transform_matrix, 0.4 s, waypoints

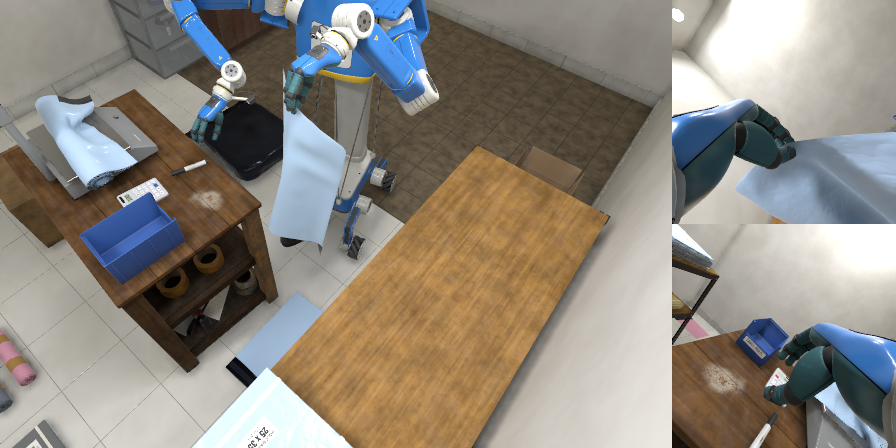R 589 -231 965, 42 -8 -91, 89 -16 42, 47, tips 15 16 124, 21 78 125, 4 78 125. L 710 178 1341, 52 -11 -85, -83 17 -53, 2, tips 15 -41 123, 21 -55 125, 4 -61 124. Base. Camera 1345 554 1967, -52 -22 -83, -41 91 1
right matrix: 0.176 0.892 0.415 0.589 0.984 -0.159 -0.076 -0.231 -0.002 0.422 -0.906 0.965; gripper: 0.047; thumb: 0.015 0.016 0.124; index: 0.021 0.078 0.125; middle: 0.004 0.078 0.125
left matrix: -0.204 -0.828 0.523 0.710 -0.979 0.174 -0.106 0.178 -0.004 -0.533 -0.846 1.341; gripper: 0.002; thumb: 0.015 -0.041 0.123; index: 0.021 -0.055 0.125; middle: 0.004 -0.061 0.124
base: 0.000 0.000 0.000

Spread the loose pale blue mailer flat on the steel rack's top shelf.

right matrix: 0.176 0.892 0.416 0.589 0.984 -0.159 -0.076 -0.229 -0.002 0.423 -0.906 0.966; thumb: 0.015 0.016 0.125
left matrix: -0.204 -0.828 0.522 0.709 -0.979 0.174 -0.105 0.178 -0.004 -0.533 -0.846 1.341; gripper: 0.000; thumb: 0.016 -0.042 0.123; index: 0.021 -0.053 0.124
